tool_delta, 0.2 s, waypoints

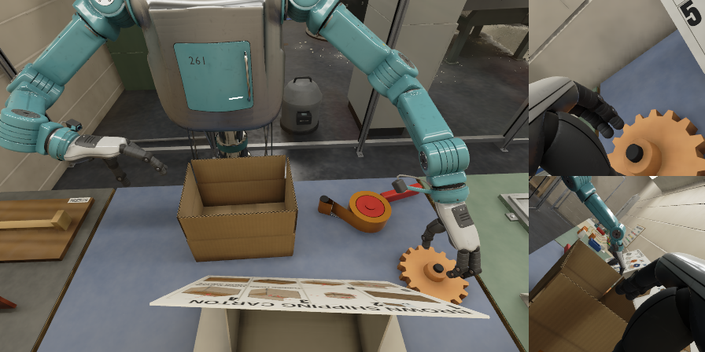R -277 404 406, 47 88 -4, 88 -47 -8, 96, tips 15 -12 123, 21 102 125, 4 107 126. L 369 537 271, 3 100 -8, -31 9 95, 57, tips 15 -10 124, 21 -82 125, 4 -83 125. Base. Camera 616, -2 71 70, 100 2 0

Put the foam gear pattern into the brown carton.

R500500500t500500500i500505498m500501500 L500495529501500500486t500485499i500509500m500505500 B500500500
